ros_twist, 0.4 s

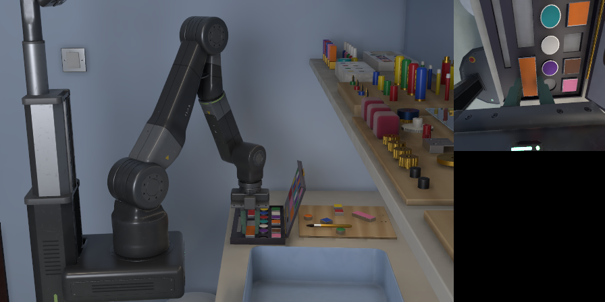R 368 188 31, 0 0 -100, 99 -14 0, 27. Base. Camera 182 -1568 731, 7 97 -25, 100 -7 -2

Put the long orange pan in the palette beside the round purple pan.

twist: {linear: {x: 0.000, y: 0.000, z: -0.008}, angular: {x: 0.00, y: 0.00, z: 0.00}}
gripper: {position: 0.042}
cmd_vel: {linear: {x: 0.000, y: 0.000}, angular: {z: 0.000}}
